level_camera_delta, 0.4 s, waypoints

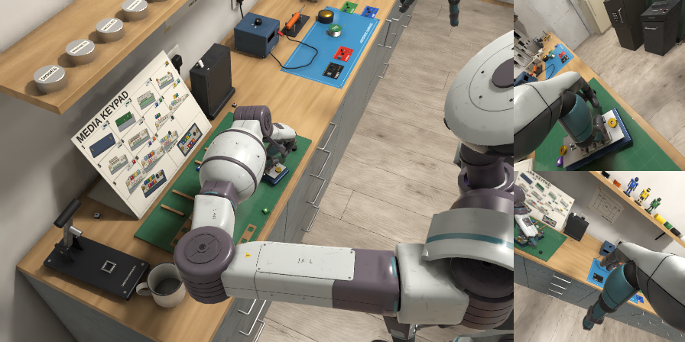R 487 691 1159, 0 100 0, -86 0 51, 119, tips 21 -14 152, 30 130 154, 6 130 155. L 75 1055 928, -5 100 -4, -63 -6 -77, 9, tips 24 -38 130, 26 -80 135, 8 -54 93. Camera 1097, 1 77 64, 100 -1 0

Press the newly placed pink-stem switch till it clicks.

R499501502500500500500t500500500i500500500 L502490502500500499503t501503508i500500500m500500500
